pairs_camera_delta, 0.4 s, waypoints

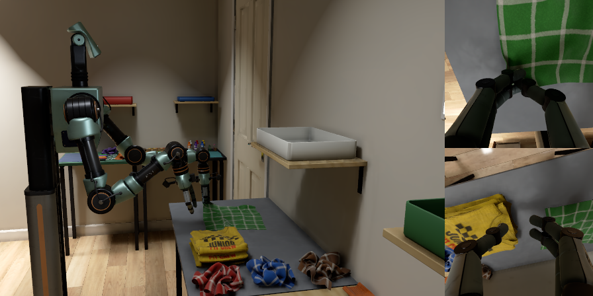R -121 232 1545, 24 93 27, -4 -27 96, 32, tips 0 -25 145, 12 24 147, -12 24 146. L -80 263 1953, 7 98 20, 4 20 -98, 0, tips 0 0 143, 12 2 144, -12 2 144. Base. Camera 1413, 1 -98 -18

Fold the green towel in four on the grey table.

R: position x=+15 y=+5 z=+26 rotation rx=+5.0 ry=+13.6 rz=+7.0 grip=-14 thumb thumb_x=+0 thumb_y=+9 thumb_z=-3 index index_x=+0 index_y=-8 index_z=-2 middle middle_x=+0 middle_y=-7 middle_z=-2 | L: position x=+0 y=+0 z=+0 rotation rx=-1.2 ry=-7.2 rz=-1.1 grip=+1 thumb thumb_x=+0 thumb_y=-18 thumb_z=-12 index index_x=+0 index_y=+14 index_z=-9 middle middle_x=+0 middle_y=+14 middle_z=-8 | base forward=+0 left=+0 turn_left=+0.0
